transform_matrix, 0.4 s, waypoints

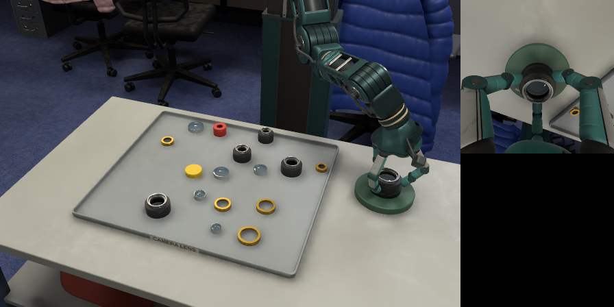R 464 337 45, 0 0 -100, 2 -100 0, 54, tips 0 -35 145, 31 18 150, -30 17 144. Base. Camera 1368 308 755, -75 -28 -60, -34 94 -1
matrix: 1.000 0.024 -0.003 0.464 0.024 -1.000 -0.001 0.337 -0.003 0.001 -1.000 0.045; gripper: 0.054; thumb: 0.000 -0.035 0.145; index: 0.031 0.018 0.150; middle: -0.030 0.017 0.144
base: 0.000 0.000 0.000

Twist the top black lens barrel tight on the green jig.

matrix: 0.803 -0.597 0.000 0.462 -0.597 -0.803 -0.002 0.338 0.001 0.001 -1.000 0.045; gripper: 0.061; thumb: 0.000 -0.038 0.147; index: 0.035 0.021 0.153; middle: -0.033 0.019 0.146
